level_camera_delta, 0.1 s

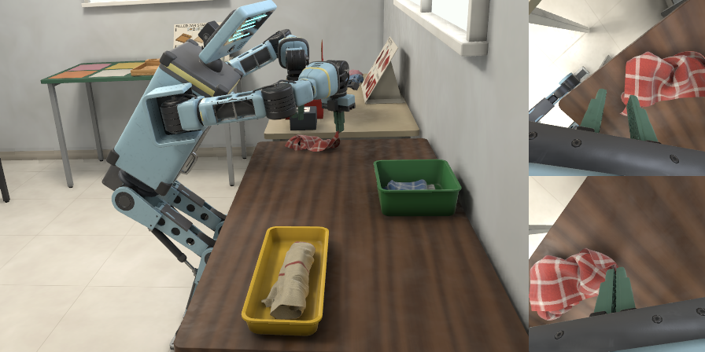R 236 560 1922, 6 100 6, 76 -1 -65, 2. L 93 537 2035, 0 100 0, 55 0 -84, 30. Base. Camera 645, -2 35 93, 100 6 0

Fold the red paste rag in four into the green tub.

R505497486504514505501 L503513473500494499500 B500500500
